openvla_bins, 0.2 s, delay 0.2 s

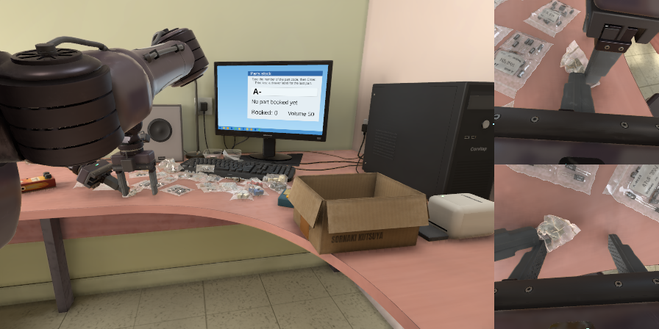R -324 80 832, 6 95 32, 100 -4 -5, 80. L -381 77 854, 84 53 9, -7 26 -96, 0. Camera 321, 1 -96 -26

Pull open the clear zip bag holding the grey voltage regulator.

130 127 129 128 128 128 185 128 128 128 128 128 128 0
